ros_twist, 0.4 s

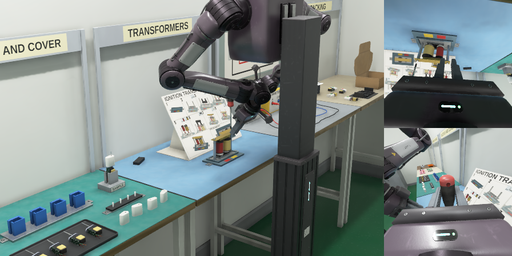R 268 -117 281, 38 92 -6, 93 -38 0, 33. L 168 -2 156, 56 1 -83, -2 100 0, 15. Base. Camera -913 1665 774, 59 -75 -29, -79 -61 -1

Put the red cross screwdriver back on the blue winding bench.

right_twist: {linear: {x: 0.003, y: -0.034, z: -0.004}, angular: {x: -0.25, y: 0.14, z: -0.50}}
right_gripper: {position: 0.000}
left_twist: {linear: {x: -0.037, y: 0.021, z: 0.038}, angular: {x: 0.00, y: 0.00, z: 0.00}}
left_gripper: {position: 0.045}
cmd_vel: {linear: {x: 0.000, y: 0.000}, angular: {z: 0.000}}
